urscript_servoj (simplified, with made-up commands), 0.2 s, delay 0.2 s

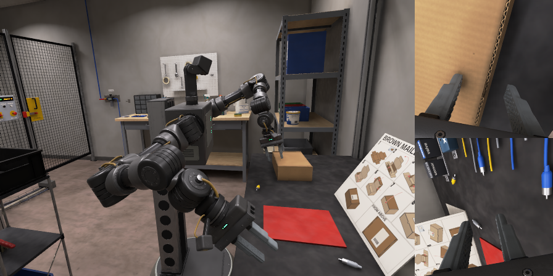R joints 117 120 -91 101 -66 4 -14, 336 -728 121, 77 -5 -64, -63 5 -77, 32. L joints 118 0 -111 111 -64 5 -72, 475 9 78, 25 -1 -97, -97 4 -25, 55. Torso joints 659. Base. Camera 281 -1149 476, -13 96 -24, 99 13 -5
right: servoj([2.0394, 2.0858, -1.5881, 1.7691, -1.1451, 0.0694, -0.2451])
right: rq_move(182)
left: servoj([2.0625, -0.0086, -1.9439, 1.9393, -1.1230, 0.0907, -1.2601])
left: rq_move(127)
set_torso([0.659])
set_base([0.000, 0.000, 0.0000])

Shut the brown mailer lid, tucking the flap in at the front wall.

right: servoj([2.0251, 2.1034, -1.5696, 1.3795, -1.1050, 0.2934, -0.5851])
left: servoj([2.0609, -0.0088, -1.9449, 1.9372, -1.1219, 0.0904, -1.2622])
set_base([0.000, 0.000, -0.0002])
